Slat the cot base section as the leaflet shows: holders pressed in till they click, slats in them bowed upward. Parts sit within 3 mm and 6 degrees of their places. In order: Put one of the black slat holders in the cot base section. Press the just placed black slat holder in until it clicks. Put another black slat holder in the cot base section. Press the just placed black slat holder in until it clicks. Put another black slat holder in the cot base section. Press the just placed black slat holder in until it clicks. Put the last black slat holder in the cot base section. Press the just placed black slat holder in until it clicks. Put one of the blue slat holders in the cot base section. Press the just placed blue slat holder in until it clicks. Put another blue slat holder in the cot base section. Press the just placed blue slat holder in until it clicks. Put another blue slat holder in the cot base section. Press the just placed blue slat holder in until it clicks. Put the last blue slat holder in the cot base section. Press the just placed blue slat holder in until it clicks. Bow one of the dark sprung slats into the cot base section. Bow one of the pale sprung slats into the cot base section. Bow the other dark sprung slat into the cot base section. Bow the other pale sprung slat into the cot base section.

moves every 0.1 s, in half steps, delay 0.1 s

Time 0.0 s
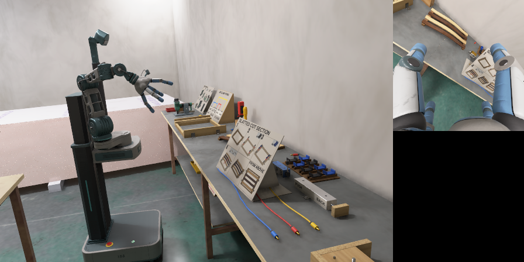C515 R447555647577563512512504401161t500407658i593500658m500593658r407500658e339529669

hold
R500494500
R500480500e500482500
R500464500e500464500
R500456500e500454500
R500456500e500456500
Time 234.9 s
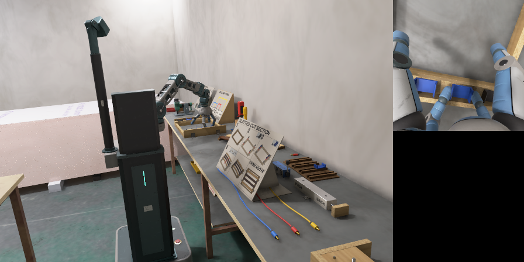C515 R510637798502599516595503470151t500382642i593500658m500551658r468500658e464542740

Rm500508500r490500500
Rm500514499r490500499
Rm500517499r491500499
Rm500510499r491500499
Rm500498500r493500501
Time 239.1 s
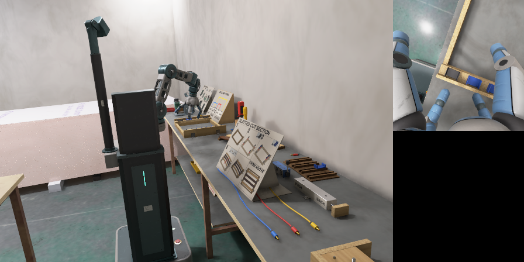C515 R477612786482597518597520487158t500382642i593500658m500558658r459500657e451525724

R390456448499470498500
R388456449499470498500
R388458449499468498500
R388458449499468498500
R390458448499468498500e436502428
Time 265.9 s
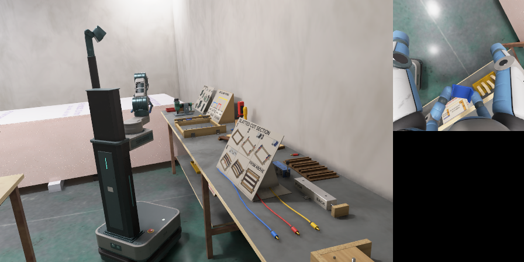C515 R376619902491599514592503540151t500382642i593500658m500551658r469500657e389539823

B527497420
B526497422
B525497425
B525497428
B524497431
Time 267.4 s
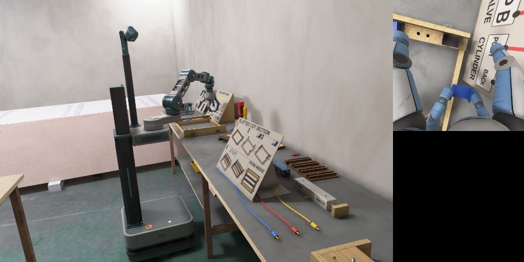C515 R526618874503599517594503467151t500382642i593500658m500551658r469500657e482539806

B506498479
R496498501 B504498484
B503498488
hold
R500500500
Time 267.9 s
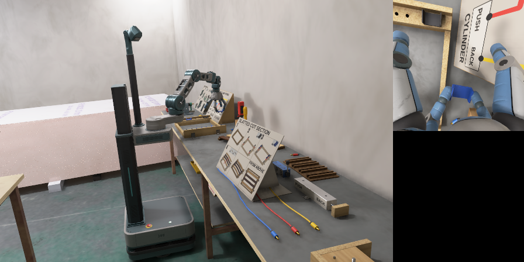C515 R538618866504599517592503460151t500382642i593500658m500551658r469500657e490539801

hold
hold
hold
hold
hold
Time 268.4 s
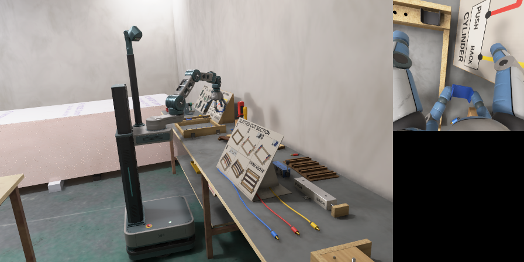C515 R538619865504599516592503460151t500382642i593500658m500551658r469500657e490539801

hold
hold
hold
B500500500 E506500
E527502
E558505
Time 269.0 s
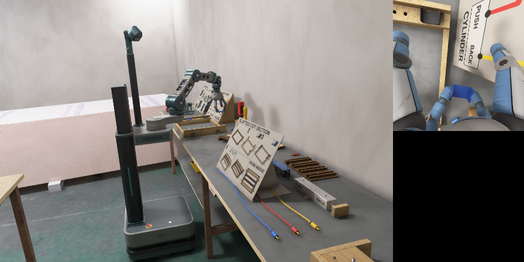C515 R539619865504599516592503460151t500382642i593500658m500551658r469500657e490539801

E589508
E607509
E607509
E586507
E553504
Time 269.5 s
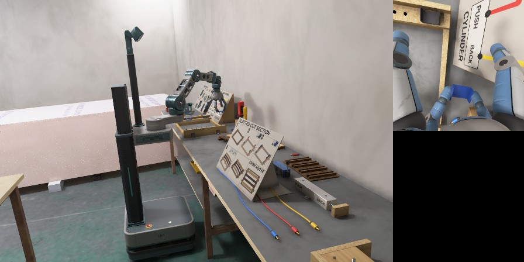C515 R539619865504599516592503460151t500382642i593500658m500551658r469500657e490539801

hold
hold
hold
hold
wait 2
R472502514
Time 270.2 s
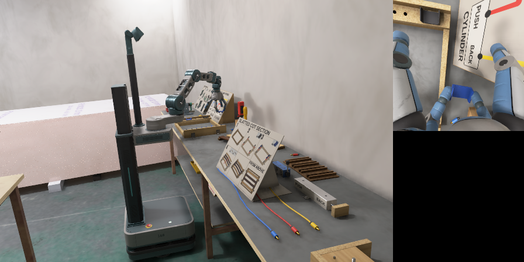C515 R539619865504599516592503460151t500382642i593500658m500551658r469500657e490539801

R444502531500498500500
R419504544
R412504548500498500500
R407506551
R405504553500496500500
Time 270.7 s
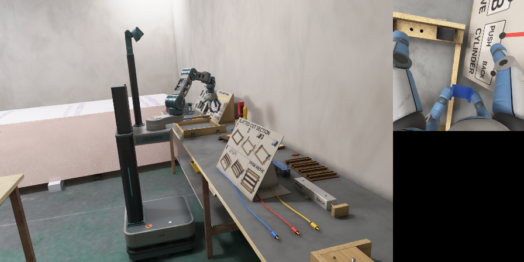C515 R524619873504599517592503461151t500382642i593500658m500551658r469500657e482536805

R405506551
R405506551500496500500
R407506551
R410510548
R426522539500498500500
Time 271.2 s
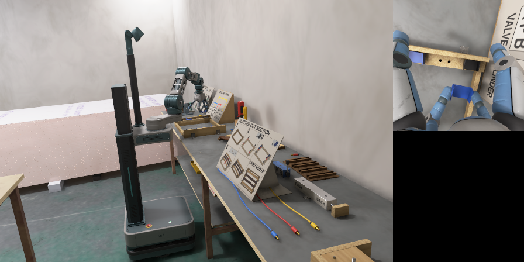C515 R499621887503599517593503464151t500382642i593500658m500551658r469500657e470534813

R449532528
R475532513500498502500
R491528504
hold
hold
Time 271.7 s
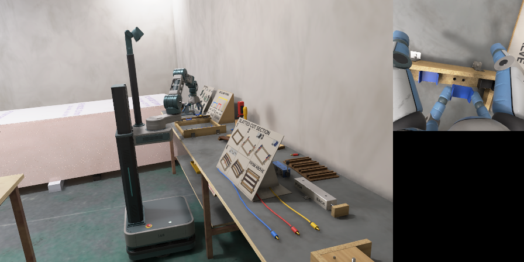C515 R487628893503599516593503465151t500382642i593500658m500551658r469500657e465537819

R500500500
hold
hold
R494512509499492496500
R488522516497484493500
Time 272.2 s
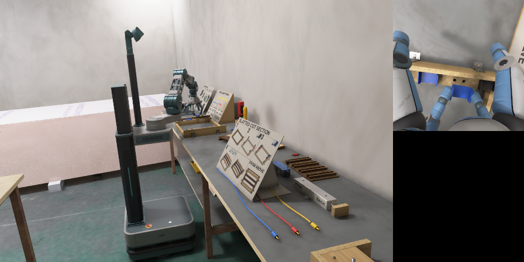C515 R487629893503599516594503465151t500382642i593500658m500551658r469500657e465537819

R488526516497488495500
R497522505498496498500
R502516498
R500514498
R498514500
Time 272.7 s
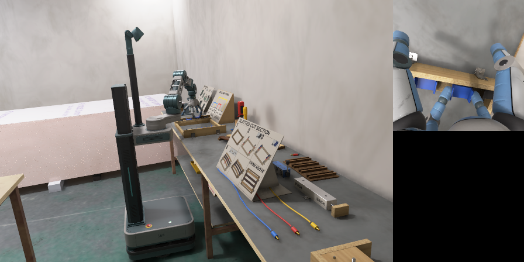C515 R486635895504599515596500472151t500382642i593500658m500551658r469500657e464540823

R500514500
hold
hold
hold
Rm500505500r490500500
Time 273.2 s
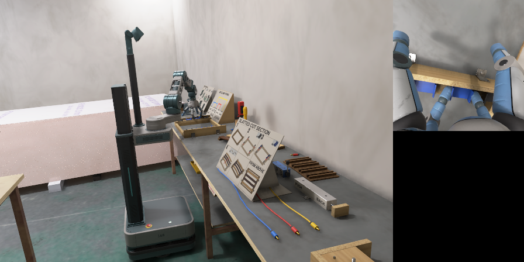C515 R486637895505599515596500472151t500382642i593500658m500551658r469500657e464541823

Rm500509500r490500499
Rm500512500r491500499
R500500498m500508500r489500499
Rm500500499r496500501
Rm500496500r500500502
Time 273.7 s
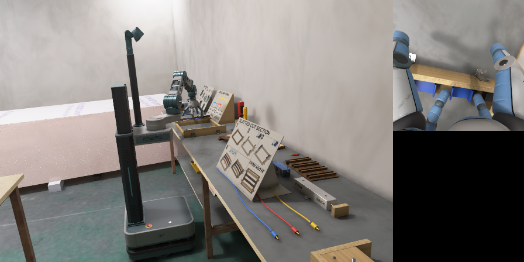C515 R486637895505599515596500472161t500382642i593500658m500562658r457500656e464541823

Rm500495500r505500503
Rr508500502
Rr509500502
Rr507500500
Rr502500499
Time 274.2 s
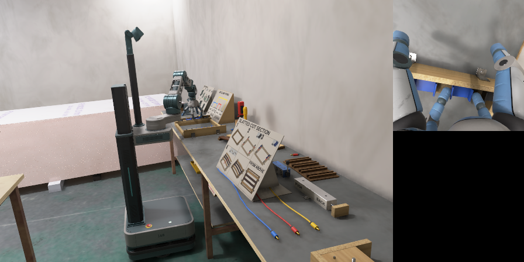C515 R485636895504599514596500472157t500382642i593500658m500557658r464500659e464541823

Rr497500497
Rr492500498
R500488500r493500497
R500464500r491500498
R492456498503502507500r497500500
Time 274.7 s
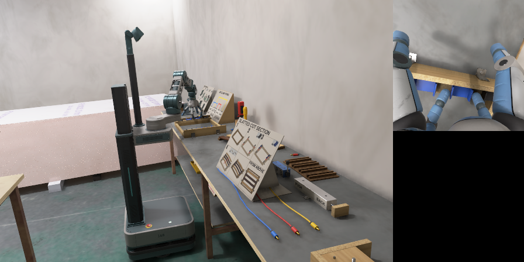C515 R486635895504599515596500472157t500382642i593500658m500557658r459500655e464541823

R478468495504506519500m500501500r500500502
R469480493506510530500r503500502
R467484493507512532500
R473494494507508526500r502500501
R486514497503504515500
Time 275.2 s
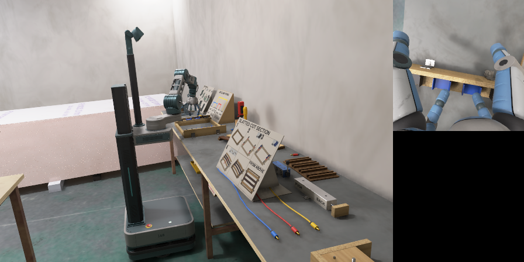C515 R479628894487597520592519465157t500382642i593500658m500558658r458500657e467538818

R496530499
R500532500
R500528498
R500528498
R498530500m500502500
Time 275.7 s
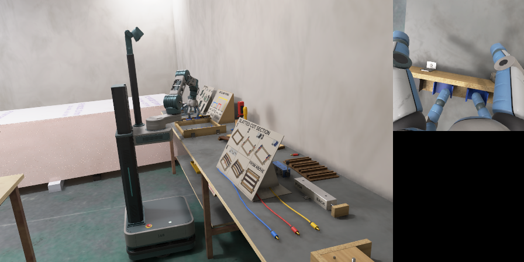C515 R478633894484597521591523465155t500382642i593500658m500556657r459500657e470540819

Rm500506501
Rm500509502
hold
Rm500508502
R496518501
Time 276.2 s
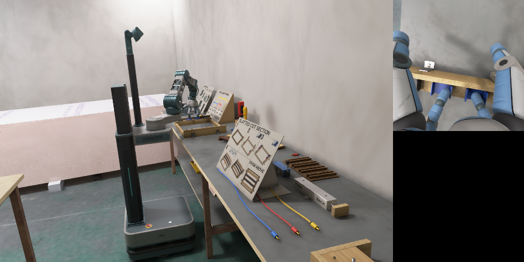C515 R478634894486597520591520464153t500382642i593500658m500554656r459500657e469540820

R496500499m500507502
R496480499m500506502
R498462498m500505502
R505448495503502505500m500502501
R526446475505512503500m500499500
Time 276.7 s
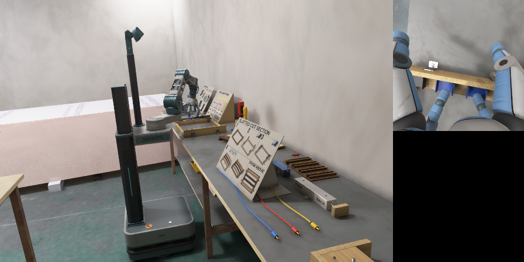C515 R477629894484597520591523465160t500382642i593500658m500560658r459500657e469538818

R552450448507524504500m500498499
R576464422510536502500m500498499
R585484410510544502500e524462407
R586496404510546500500m500499500e521468404
R588498398511546498500
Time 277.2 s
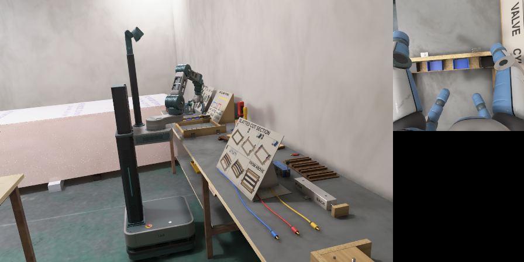C515 R494620877490594532577528442158t500382642i593500658m500558657r459500657e473529801

R584498395511546498500
R580498397509546496500
R578498396509546496500
R574496393510546494500
R571498391508546493500
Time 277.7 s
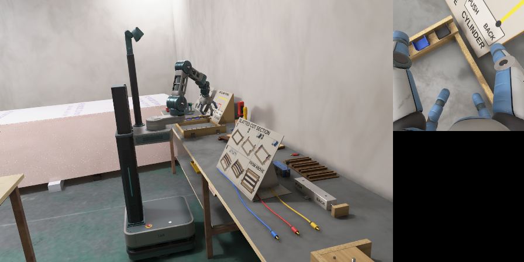C515 R516620851508590542548533419157t500382642i593500658m500558657r459500657e474522778

R567498388508548491500
R565498387508548491500
R561498386506548491500
R558498386504548491500
R554498383503548488500
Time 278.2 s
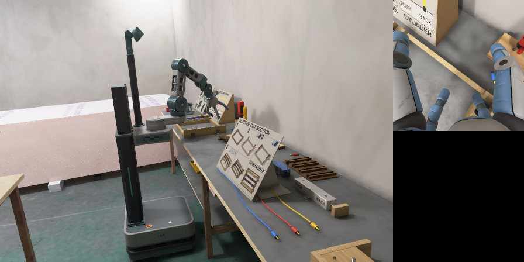C515 R535619821533586539512538408157t500382642i593500658m500558657r459500657e469518761

R552498382503550488500
R549500380503550488500
R544500381501550488500e487498475
R540498380499550487500
R537498377497550487500
